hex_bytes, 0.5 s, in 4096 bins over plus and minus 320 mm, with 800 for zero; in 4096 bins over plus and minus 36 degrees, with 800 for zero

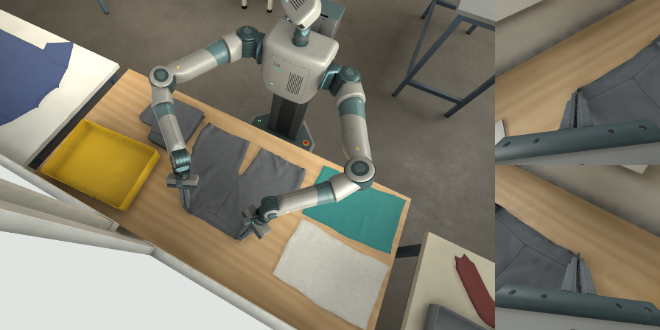R -267 1160 280, -3 84 -54, -100 1 7, 5. L -12 1158 138, -44 84 -32, -58 0 81, 4. Base. Camera 1986, 1 92 38, 100 -1 0

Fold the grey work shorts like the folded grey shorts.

7F081580676E7988F0D9B8028028008038007F7FB9800800800
